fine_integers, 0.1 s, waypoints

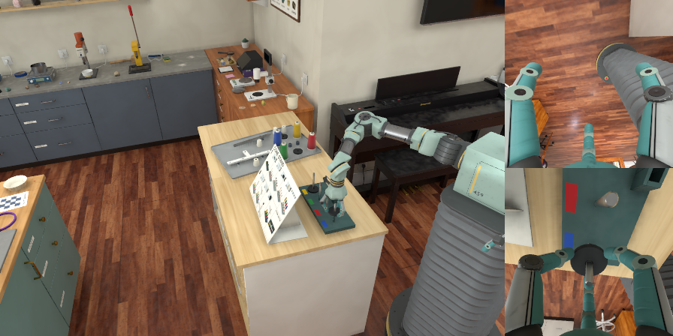R 381 -486 97, 0 0 -100, -75 67 0, 52, tips 0 -33 146, 29 17 146, -30 17 147. L 404 205 377, 0 0 -100, 0 -100 0, 142, tips 0 82 147, 71 -41 147, -71 -41 147. Base. Camera 1371 358 1232, -45 -69 -57, -81 58 -5
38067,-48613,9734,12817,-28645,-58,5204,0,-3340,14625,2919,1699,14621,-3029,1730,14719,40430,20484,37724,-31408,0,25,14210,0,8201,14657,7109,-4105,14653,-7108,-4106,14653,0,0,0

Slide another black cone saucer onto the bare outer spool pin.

38075,-48624,5355,12845,-28671,-38,3780,0,-2400,14334,1837,876,14222,-1933,1085,14427,40399,20532,37730,-31419,5,10,14210,0,8202,14656,7110,-4105,14652,-7108,-4106,14653,-51,-48,11
